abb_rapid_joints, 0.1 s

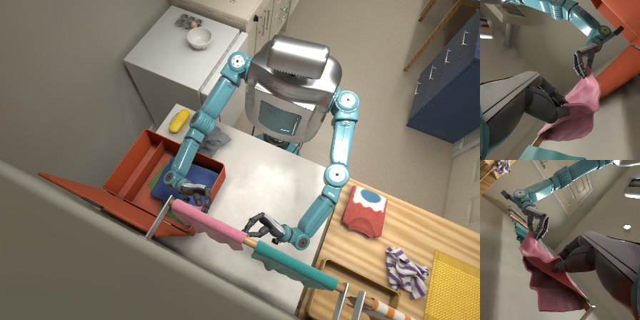R joints 73 12 -39 29 -18 75 -7, 705 -84 312, 74 58 34, -67 64 37, 0, tips 14 43 126, 20 56 126, 4 54 127. L joints 87 20 -100 34 -138 -76 158, 704 90 320, 75 -57 34, 67 65 -37, 0, tips 15 -37 124, 22 -48 125, 5 -45 125. Torso joints 271. Base. Camera 863 126 1278, -38 -17 -91, -43 90 2
T_ROB_R: MoveAbsJ [73.1,12.1,-39.4,29.2,-18.0,75.1,-6.6], vmax, fine, tool0;
T_ROB_R: g_MoveTo 0.0;
T_ROB_R: Set_thumb [14.5,42.9,125.5];
T_ROB_R: Set_index [19.6,56.2,126.2];
T_ROB_R: Set_middle [3.8,53.5,126.7];
T_ROB_L: MoveAbsJ [87.4,19.8,-99.5,34.1,-137.8,-75.8,157.7], vmax, fine, tool0;
T_ROB_L: g_MoveTo 0.0;
T_ROB_L: Set_thumb [14.8,-36.6,123.7];
T_ROB_L: Set_index [21.6,-47.9,124.9];
T_ROB_L: Set_middle [4.6,-45.4,124.8];
Set_torso [271.4];
Set_base [0.0,0.0,0.0];

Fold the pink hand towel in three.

T_ROB_R: MoveAbsJ [69.3,15.8,-39.2,40.7,-17.5,67.4,-2.8], vmax, fine, tool0;
T_ROB_R: Set_thumb [18.9,78.5,109.0];
T_ROB_R: Set_index [19.7,33.1,115.3];
T_ROB_R: Set_middle [4.9,40.5,119.8];
T_ROB_L: MoveAbsJ [88.3,24.1,-99.2,42.9,-136.7,-71.2,156.8], vmax, fine, tool0;
T_ROB_L: Set_thumb [18.7,-64.8,111.4];
T_ROB_L: Set_index [18.1,-27.8,114.5];
T_ROB_L: Set_middle [5.1,-36.3,119.4];
Set_base [0.0,-0.1,0.0];
